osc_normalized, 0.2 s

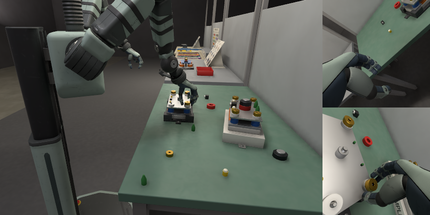R 473 -120 938, -1 -1 -100, 100 0 -1, 33, tips 13 17 104, 21 62 106, 5 62 105, -8 34 53. L 374 389 1015, 0 -1 -100, -94 34 -1, 37, tips 12 -15 105, 20 -64 105, 5 -64 105, -8 -34 55. Base. Camera 53 -863 1248, 34 86 -37, 93 -37 1

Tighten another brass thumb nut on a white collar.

[-0.004, -0.006, 0.004, 0.002, -0.002, 0.577, 0.19, 0.000, 0.000, 0.000, -0.006, -0.004, 0.000, 0.000, 0.000, 0.000, -0.005, -0.003, 0.010, 0.000, 0.000, 0.000, 0.000, 0.000, 0.000, 0.08, 0.000, 0.000, 0.000, 0.000, 0.000, 0.000, 0.000, 0.000, 0.000, 0.000, 0.000, 0.000, 0.000, 0.000, 0.000]
